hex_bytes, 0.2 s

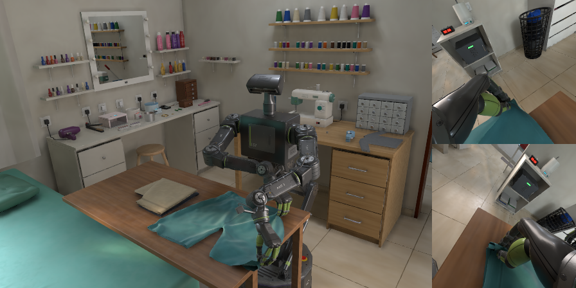R 271 846 1373, 0 100 0, 66 0 -75, 2, tips 14 29 124, 20 46 124, 2 46 125, -13 48 122, -27 49 109. L 123 816 1000, -27 94 -21, -64 -1 77, 0, tips 15 -37 126, 21 -50 126, 5 -52 126, -13 -47 122, -28 -49 110. Base. Camera 1644, -2 34 94, 100 5 0

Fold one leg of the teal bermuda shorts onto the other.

7F87A9777800800800FFF80080080080080080080080080080080080080080080085D8907597F37CB819FFF800800800800800800800800800800800800800800800800800800
